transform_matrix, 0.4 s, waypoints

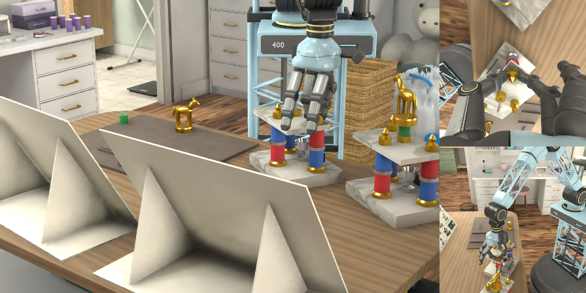R 754 49 167, 0 0 -100, 90 -44 0, 19, tips 0 -22 175, 30 97 175, 0 20 177, -30 99 175. Camera 2351 1 659, -94 -10 -34, -10 99 -2
matrix: 0.435 0.900 0.001 0.754 0.900 -0.435 0.002 0.049 0.002 0.000 -1.000 0.167; gripper: 0.019; thumb: 0.000 -0.022 0.175; index: 0.030 0.097 0.175; middle: 0.000 0.020 0.177; ring: -0.030 0.099 0.175

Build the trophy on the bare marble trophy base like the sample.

matrix: 0.879 0.477 0.001 0.754 0.477 -0.879 0.002 0.049 0.002 -0.002 -1.000 0.167; gripper: 0.003; thumb: 0.000 -0.007 0.169; index: 0.030 0.095 0.175; middle: 0.000 -0.005 0.166; ring: -0.030 0.097 0.175
